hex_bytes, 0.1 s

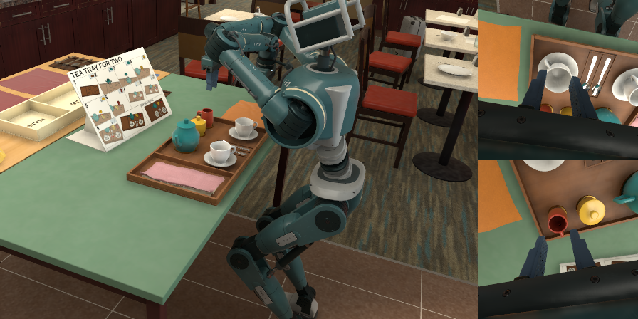R -56 622 1667, 0 100 0, -39 0 -92, 34. L 139 624 1593, 1 100 1, -39 1 -92, 34. Base. Camera 810, 4 49 87, 100 -8 0

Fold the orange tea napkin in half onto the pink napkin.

800800800800800800B14800800800800800800B0D7F5724800
